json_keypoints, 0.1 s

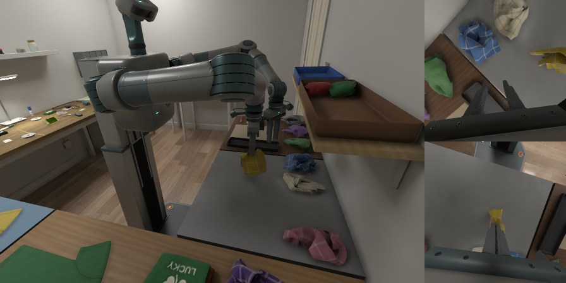R 520 36 901, -1 7 -100, -10 99 7, 2. L 606 234 880, 0 0 -100, -57 -82 0, 45. Camera 591 -768 1377, -27 85 -46, 96 28 -5
{"right": {"points": [521.2, 27.5, 1020.5, 521.6, 24.7, 900.0, 519.3, 46.6, 901.5]}, "left": {"points": [606.1, 234.5, 1000.0, 587.3, 207.5, 880.1, 623.9, 260.9, 879.8]}}

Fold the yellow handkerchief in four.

{"right": {"points": [521.7, 10.8, 1005.7, 520.6, 16.4, 885.4, 518.6, 36.1, 888.0]}, "left": {"points": [606.0, 234.3, 1000.1, 587.2, 207.4, 880.2, 623.8, 260.8, 879.9]}}
